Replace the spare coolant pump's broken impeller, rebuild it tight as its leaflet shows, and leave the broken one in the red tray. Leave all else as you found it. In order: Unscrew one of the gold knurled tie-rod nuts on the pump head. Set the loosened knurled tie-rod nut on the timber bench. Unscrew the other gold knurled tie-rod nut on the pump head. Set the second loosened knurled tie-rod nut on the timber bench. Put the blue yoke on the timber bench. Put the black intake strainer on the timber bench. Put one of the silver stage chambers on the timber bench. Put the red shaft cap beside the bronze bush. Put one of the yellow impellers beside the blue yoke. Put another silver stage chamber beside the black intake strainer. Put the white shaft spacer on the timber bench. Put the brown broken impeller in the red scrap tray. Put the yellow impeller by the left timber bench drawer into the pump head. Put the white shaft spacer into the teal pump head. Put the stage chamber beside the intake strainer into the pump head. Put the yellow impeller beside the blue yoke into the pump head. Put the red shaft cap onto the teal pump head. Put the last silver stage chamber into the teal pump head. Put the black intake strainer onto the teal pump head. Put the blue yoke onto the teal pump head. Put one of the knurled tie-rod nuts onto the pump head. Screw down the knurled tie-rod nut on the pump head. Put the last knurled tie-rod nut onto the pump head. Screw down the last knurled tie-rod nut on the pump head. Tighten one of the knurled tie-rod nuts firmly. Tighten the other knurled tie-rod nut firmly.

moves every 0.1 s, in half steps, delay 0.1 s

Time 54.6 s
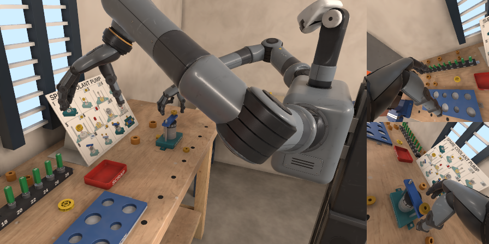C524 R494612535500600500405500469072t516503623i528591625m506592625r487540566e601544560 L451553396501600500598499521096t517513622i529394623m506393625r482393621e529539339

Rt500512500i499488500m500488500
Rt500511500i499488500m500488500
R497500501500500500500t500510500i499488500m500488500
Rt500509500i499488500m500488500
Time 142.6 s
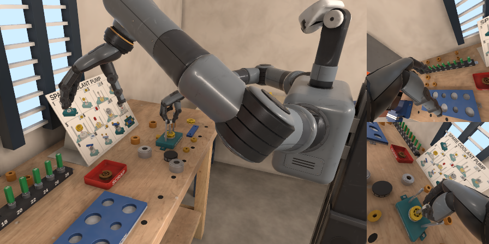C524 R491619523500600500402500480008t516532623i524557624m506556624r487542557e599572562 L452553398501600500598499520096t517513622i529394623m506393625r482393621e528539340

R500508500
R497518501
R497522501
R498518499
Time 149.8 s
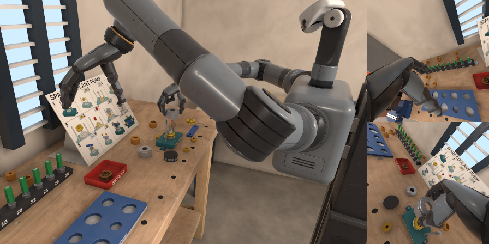C524 R492604514500600500402500480050t517512624i526579625m506578624r487542557e596567561 L452553398501600500598499520096t517513622i529394623m506393625r482393621e528539340

R494558537
R498550512
R500530500
hold
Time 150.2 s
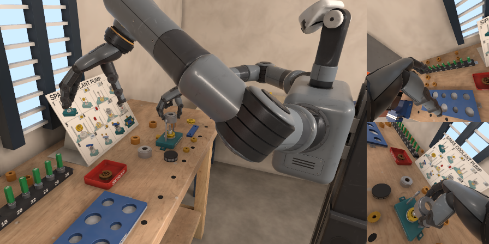C524 R491615523500600500402500480050t517512624i526579625m506578624r487542557e598570562 L452553398501600500598499520096t517513622i529394623m506393625r482393621e528539340

hold
hold
R500516500
R500532500
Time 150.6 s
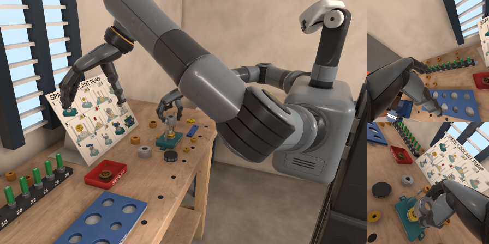C524 R491617523500600500402500480050t517512624i526579625m506578624r487542557e598571562 L452553398501600500598499520096t517513622i529394623m506393625r482393621e528539340

R500542500
R500542500
R500540500
R500536500
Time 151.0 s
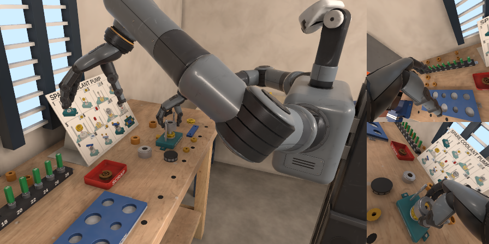C524 R490625523500600500402500480050t517512624i526579625m506578624r487542557e598575562 L452553398501600500598499520096t517513622i529394623m506393625r482393621e528539340

R500528500
R503522499
R503520499
R501518498
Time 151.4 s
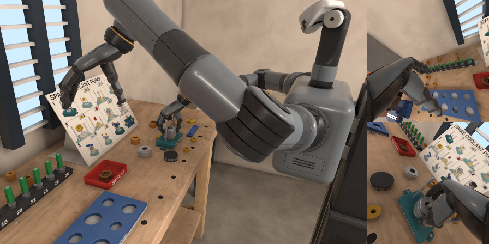C524 R490632523500600500402500480050t517512624i526579625m506578624r487542557e598578561 L452553398501600500598499520096t517513622i529394623m506393625r482393621e528539340

R500510500
hold
Rt503520497r500501500
hold
Rt502515499i499492499m500493499
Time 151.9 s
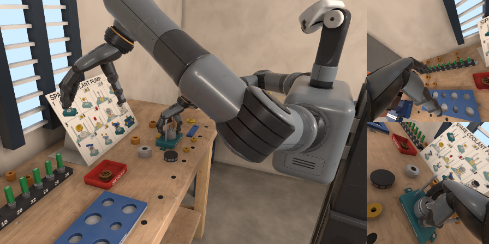C524 R490634523500600500402500480050t517512624i526579625m506578624r486542557e598579561 L452553398501600500598499520096t517513622i529394623m506393625r482393621e528539340

Rt501505500i500497500m500498500
R500500500t500499500i500501500m500501500r500499500
R500498500t500499500i500501500
R500494500t500498500i500502500m500502500
R500470500t500498500i500502500m500502500
R500442500t500495500i501505500m500507500r500500502e500468504
R501416498i501506500m500508500r500499505e502456505
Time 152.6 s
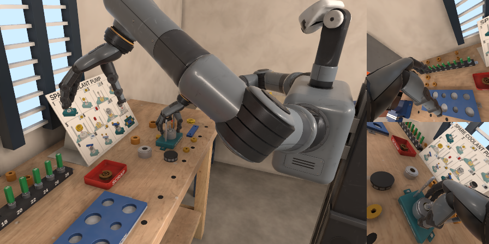C524 R490630523500600500402500480057t517509624i527582625m506581625r487542557e598578561 L452553398501600500598499520096t517513622i529394623m506393625r482393621e528539340

R503402504t500497500m500506500r500499505
R513408523r500499506
R524428549r500499505
R535458575
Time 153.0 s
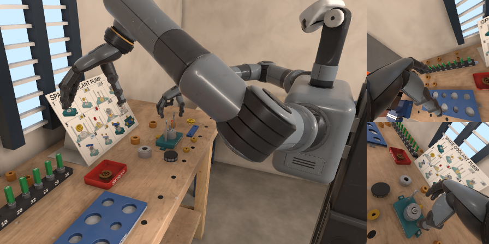C524 R492613525500600500402500480066t516505624i527588625m506588625r487541562e600569562 L452553398501600500598499520096t517513622i529394623m506393625r482393621e529539340

R542484591t500501500r500500502
R545498599
R545500599r500500501
R546502597500500500500e556478501
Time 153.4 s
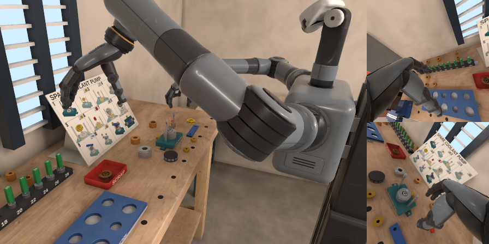C524 R501607546500600500402500480066t516505624i527588625m506588625r487540566e612564565 L452553398501600500598499520096t517513622i529394623m506393625r482393621e528539340

R544506596e548480499
R545518594e542488498
R542534591
R536554581
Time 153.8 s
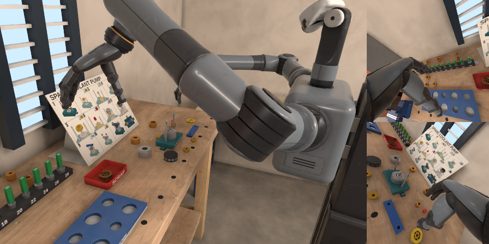C524 R511610567500600500402500480066t516505624i527588625m506588625r487540567e623560564 L452553398501600500598499520096t517513622i529394623m506393625r482393621e528539340

R530574566
R520590547
R513596527
R507582513
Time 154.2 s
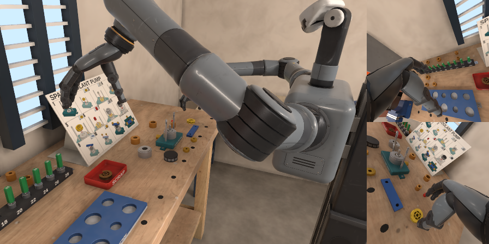C524 R517627580500600500402500480066t516505624i527588625m506588625r487540567e625564564 L452553398501600500598499520096t517513622i529394623m506393625r482393621e529539340

R503560504
R500532500
hold
hold
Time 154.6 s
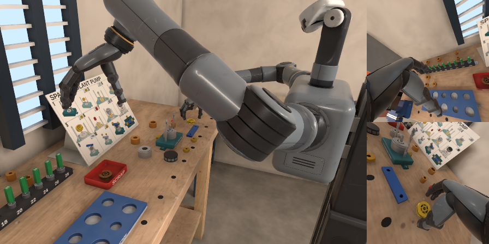C524 R518638581500600500402500480066t516505624i527588625m506588625r487540567e624569565 L452553398501600500598499520096t517513622i529394623m506393625r482393621e529539340

hold
R497518501t500502500i500498500m500497500
R495536504t500508500i499492500m500492500e491510500
R496530503t500512500i499489500m500488500
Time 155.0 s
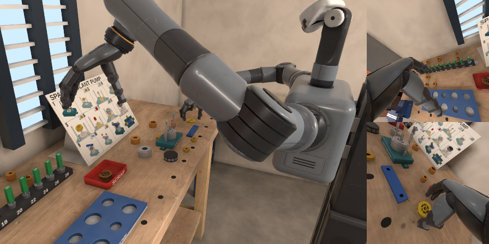C524 R517640581500600500402500480063t517507624i527587625m506587625r487540567e624570565 L452553398501600500598499520096t517513622i529394623m506393625r482393621e529539340

Rt500511500i499489500m500488500
Rt500510500i499488500m500488500
Rt500510500i499494500m500495500
R500502500t501498500m500500499
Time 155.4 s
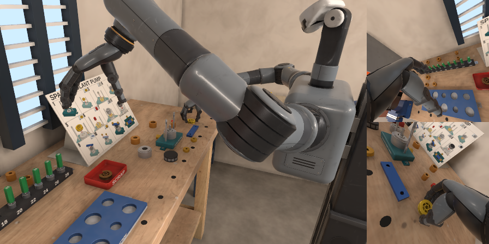C524 R517642581500600500402500480040t516516624i526573625m506573625r487540567e623571565 L452553398501600500598499520096t517513622i529394623m506393625r482393621e528539340

R500498500t501504499i500497499m500497499r500500499
R500482500t502511498i500494499m500493498r500500497
R500458500t501514498i500494499
R499428497t501511499i500495499m500495499r500500497
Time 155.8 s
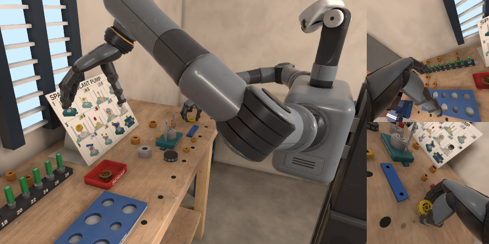C524 R517640581500600500402500480039t517517624i526572625m506572624r487540565e623570565 L452553398501600500598499520096t517513622i529394623m506393625r482393621e528539340

R498408492r500500497
R493400480r500500497
R487406468t501511498m500494498r500500497
R479416450t500510498m500495498r500500497
